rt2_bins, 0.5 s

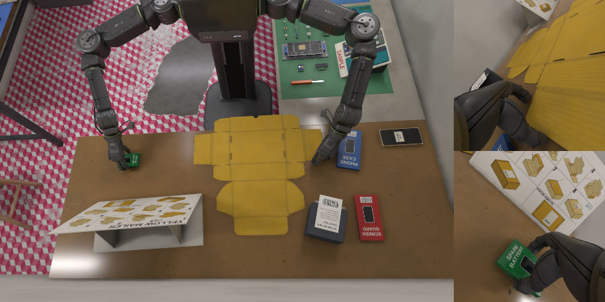R 577 -398 20, 0 1 -100, 100 6 0, 53, tips 13 7 105, 20 73 106, 5 73 105, -9 35 47, -18 35 43. L 547 377 12, 1 -1 -100, -84 54 -2, 65, tips 12 -1 104, 20 -78 105, 5 -78 105, -8 -34 56, -18 -33 50. Base. Camera 966 146 1089, -37 -12 -92, -5 99 -11

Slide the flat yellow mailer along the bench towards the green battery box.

0 128 127 126 127 128 127 129 126 118 129 128 133 128 128 133 129 128 128 128 128 128 128 114 107 128 128 127 142 56 129 128 128 128 128 128 128 128 128 128 128 128 128 128 128 128 128 128
